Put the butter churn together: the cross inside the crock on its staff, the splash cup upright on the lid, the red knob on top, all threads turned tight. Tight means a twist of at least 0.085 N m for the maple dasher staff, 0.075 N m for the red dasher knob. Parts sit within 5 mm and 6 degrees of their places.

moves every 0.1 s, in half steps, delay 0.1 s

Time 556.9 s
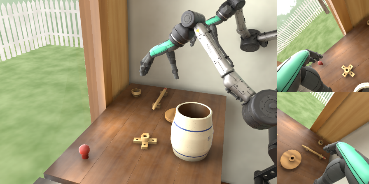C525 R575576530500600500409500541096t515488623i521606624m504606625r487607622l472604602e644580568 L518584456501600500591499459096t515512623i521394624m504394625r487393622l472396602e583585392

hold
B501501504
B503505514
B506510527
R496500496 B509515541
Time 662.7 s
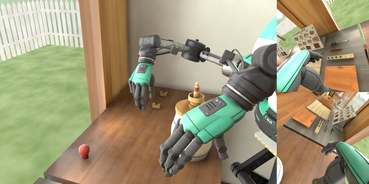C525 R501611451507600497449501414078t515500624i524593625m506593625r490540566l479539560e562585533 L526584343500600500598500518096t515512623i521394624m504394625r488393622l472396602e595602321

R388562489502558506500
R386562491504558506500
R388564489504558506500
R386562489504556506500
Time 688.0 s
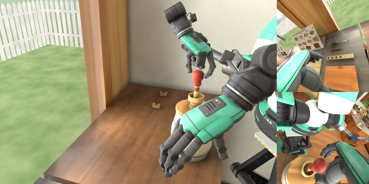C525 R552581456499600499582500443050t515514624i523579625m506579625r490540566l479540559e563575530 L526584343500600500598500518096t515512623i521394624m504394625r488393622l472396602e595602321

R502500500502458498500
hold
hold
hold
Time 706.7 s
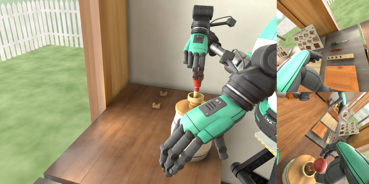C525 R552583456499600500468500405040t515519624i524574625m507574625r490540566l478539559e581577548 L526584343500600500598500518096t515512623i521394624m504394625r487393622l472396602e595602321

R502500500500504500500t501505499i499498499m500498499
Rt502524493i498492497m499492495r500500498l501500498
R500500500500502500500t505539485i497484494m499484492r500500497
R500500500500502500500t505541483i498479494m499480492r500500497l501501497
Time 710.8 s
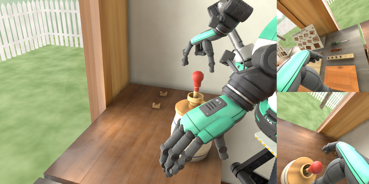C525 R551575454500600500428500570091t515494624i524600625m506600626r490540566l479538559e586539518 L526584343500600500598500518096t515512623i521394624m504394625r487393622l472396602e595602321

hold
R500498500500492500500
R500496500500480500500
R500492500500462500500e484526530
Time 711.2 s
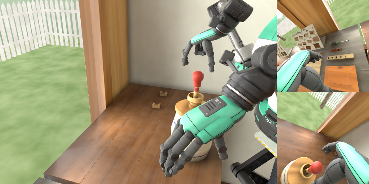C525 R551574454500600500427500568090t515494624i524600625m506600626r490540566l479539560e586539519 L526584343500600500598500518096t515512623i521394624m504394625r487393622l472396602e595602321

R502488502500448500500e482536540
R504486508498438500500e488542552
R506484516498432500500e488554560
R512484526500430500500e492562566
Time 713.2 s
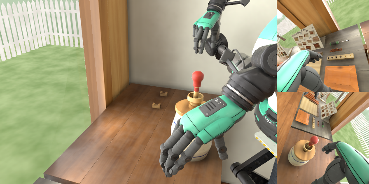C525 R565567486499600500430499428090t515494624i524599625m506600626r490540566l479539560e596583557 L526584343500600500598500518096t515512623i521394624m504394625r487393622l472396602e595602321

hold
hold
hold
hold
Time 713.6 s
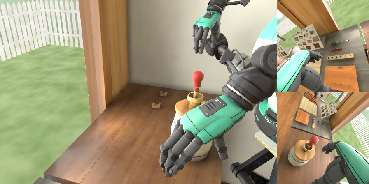C525 R565567486499600500430499428090t515494624i524599625m506600626r490540566l479539560e597583557 L526584343500600500598500518096t515512623i521394624m504394625r487393622l472396602e595602321

hold
hold
hold
hold
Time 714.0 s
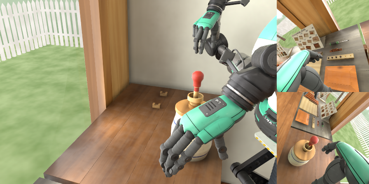C525 R565567486499600500430499428090t515494624i524599625m506600626r490540566l479539560e597583557 L526584343500600500598500518096t515512623i521394624m504394625r487393622l472396602e595602321

done
